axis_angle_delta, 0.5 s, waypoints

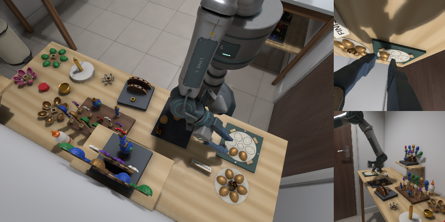R 578 185 59, -11 76 -64, -99 -7 9, 34. Base. Camera 872 79 699, -40 -20 -89, -49 87 3

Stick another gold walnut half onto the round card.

position: 1.0 -6.8 -0.2; rotation: 0.01 0.00 -1.00 32.6
base: 0.0 0.1 0.0
